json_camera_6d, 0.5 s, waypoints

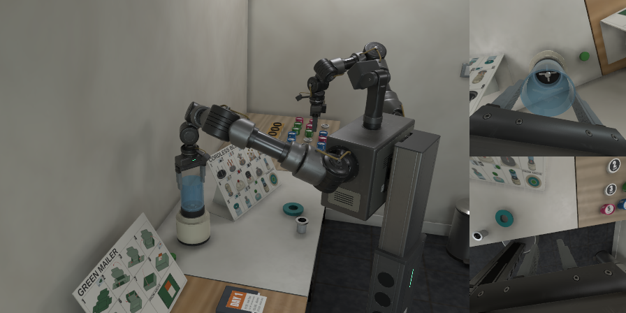R 370 -135 2140, 0 91 42, 22 -41 89, 36. L -168 102 1792, 0 91 41, -81 25 -54, 90. Base. Camera 1092, 0 -91 -42
{"right": {"position": [0.370, -0.135, 2.140], "rotation": [-0.976, -0.094, 0.198, 0.219, -0.408, 0.886], "gripper": 0.036}, "left": {"position": [-0.168, 0.102, 1.792], "rotation": [0.591, 0.333, -0.735, -0.806, 0.247, -0.537], "gripper": 0.090}, "base": [0.000, 0.000, 0.000]}

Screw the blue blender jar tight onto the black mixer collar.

{"right": {"position": [0.370, -0.135, 2.140], "rotation": [-0.976, -0.094, 0.198, 0.219, -0.408, 0.886], "gripper": 0.036}, "left": {"position": [-0.170, 0.107, 1.794], "rotation": [-0.570, 0.346, -0.745, -0.822, -0.240, 0.517], "gripper": 0.081}, "base": [0.000, 0.000, 0.000]}
